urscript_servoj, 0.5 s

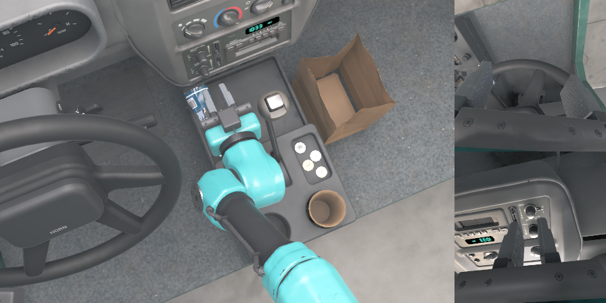R joints -17 59 87 1 -33 -21, 840 10 922, 88 38 -28, -39 92 0, 22. L joints -17 8 116 -21 64 28, 467 250 1132, 0 0 -100, 0 100 0, 94. Camera 571 -5 1829, 18 -1 -98, 1 -100 1
servoj([-0.2993, 1.0383, 1.5134, 0.0214, -0.5826, -0.3642]) # right
rq_move(196) # right
servoj([-0.2979, 0.1342, 2.0289, -0.3745, 1.1141, 0.4873]) # left
rq_move(0) # left

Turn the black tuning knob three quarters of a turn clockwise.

servoj([-0.2977, 1.1292, 1.3309, 0.0230, -0.4920, -0.3673]) # right
servoj([-0.2974, 0.1343, 2.0285, -0.3739, 1.1142, 0.4865]) # left
